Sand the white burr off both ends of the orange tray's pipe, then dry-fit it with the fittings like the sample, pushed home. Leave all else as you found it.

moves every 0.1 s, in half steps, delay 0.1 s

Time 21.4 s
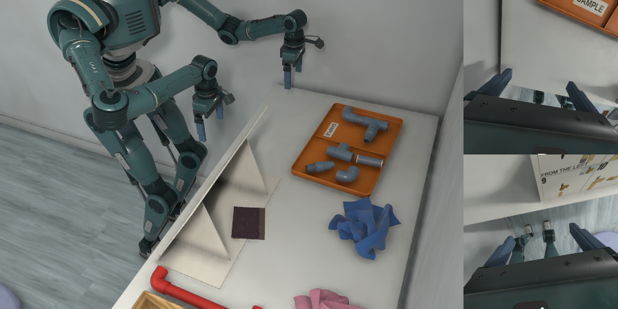C542 R464708513500600500458500409110e411646461 L536706579500600501458501409110e482678624

hold
B501498499
B503493498
B507485496
B510478494
B512473492
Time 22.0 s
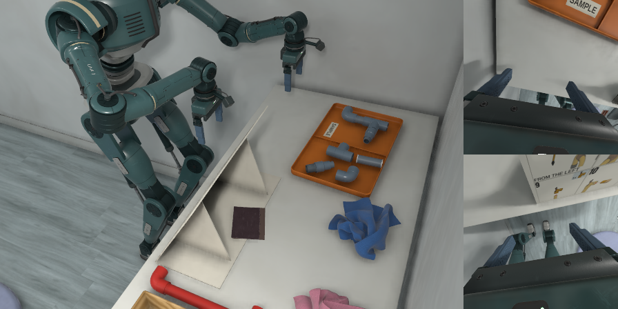C542 R463708506500600500457500410110e409646455 L536706571500600500457501410110e482678617

B514469491
B515467490
B515467490
B514468490
B513471491
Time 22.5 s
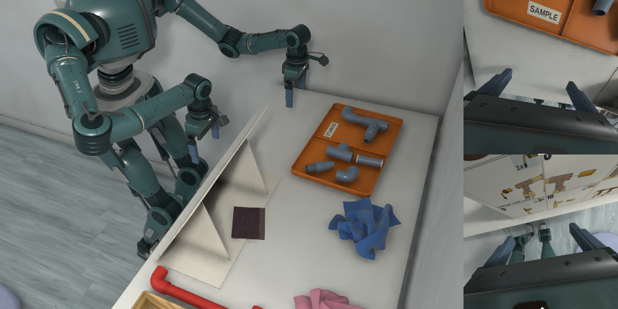C542 R460708484500600500454500411110e404646435 L535706546500600501454501411110e483678594

B511476493
B508481495
B505488497
hold
hold
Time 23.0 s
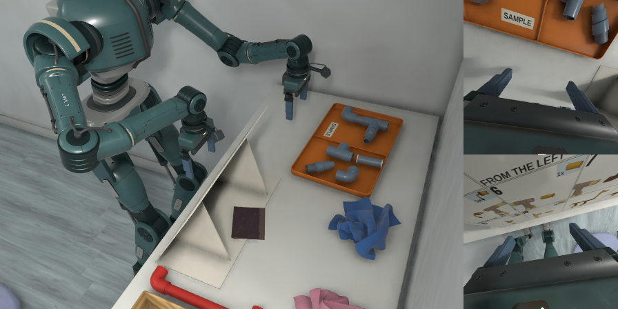C542 R458708473500600500453500412110e401646425 L534705534501600501453501412110e483678583

hold
hold
hold
hold
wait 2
L499500503 B500500499
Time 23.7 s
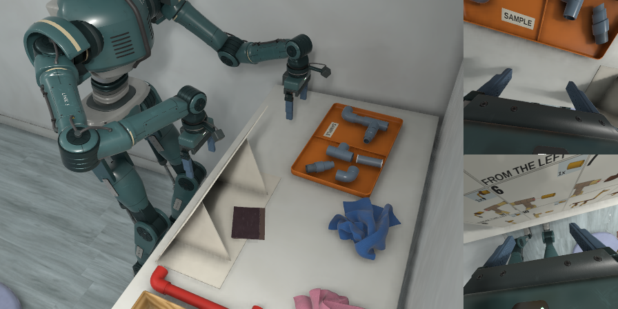C542 R458708474500600500453500412110e402646426 L534706535501600501453501412110e483678583

L501500506 B500500498
L500500509500498500500 B501500496
L500500512 B501500495
L500500512500498500500 B501500494
L500500516500496500500 B501500493
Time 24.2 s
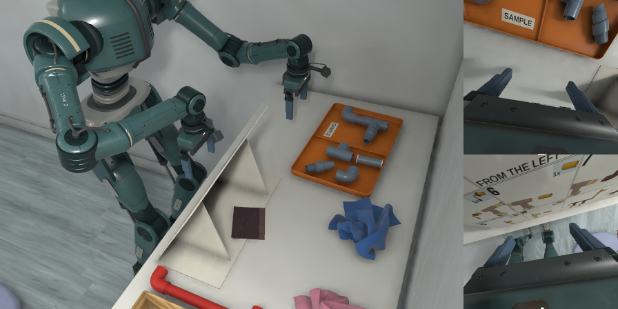C542 R457708473500600500451500413110e400646425 L534706535501600500452501412110e483678584

L499500519500496500500 B501500492
L499500519500496500500e504500523 B501500491
L500500521500496500500e506498528 B501500489
L500500525500496500500e505498529 B502500488
L499502528500496500500e503500530 B502500487
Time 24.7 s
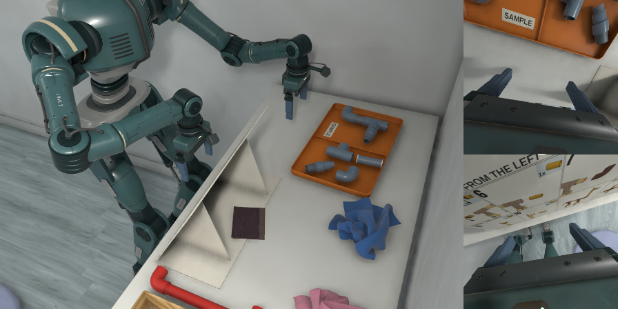C542 R455708470500600500448500415110e396646425 L534705535501600501453501412110e486679586

L500500530500494500500e504500532 B502500487
L499500532500494500500e502502533 B502500485
L499500535500494500500e500502534 B502500484
L499500535501494502500e501500536 B502501483
L500500537501492502500e501498536 B503501483
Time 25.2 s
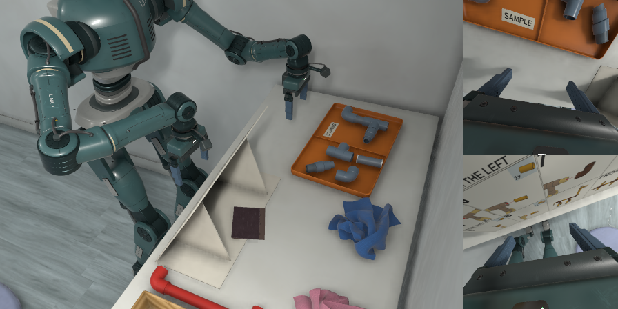C542 R452708466500600500444500417110e391646424 L534706535501600500452501412110e489679588

L499500539500492500500e499500539 B503500482
L500500541500492500500e497502540 B503500481
L498500542500492500500e497502540 B503500480
L499500544500492500500e495500541 B503500479
L500500546500492500500e493500542 B503500479
